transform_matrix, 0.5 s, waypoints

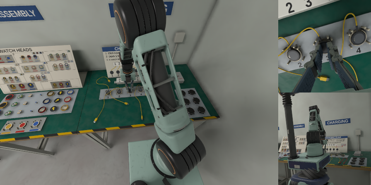R 500 144 39, 1 0 -100, -1 -100 0, 14. Base. Camera -5 127 650, 60 -7 -80, -11 -99 0
matrix: 1.000 -0.013 0.008 0.500 -0.013 -1.000 -0.001 0.144 0.008 0.001 -1.000 0.039; gripper: 0.014
base: 0.000 0.000 0.000

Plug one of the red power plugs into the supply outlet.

matrix: 0.993 -0.020 -0.114 0.467 -0.020 -1.000 0.005 0.096 -0.114 -0.003 -0.993 0.097; gripper: 0.048
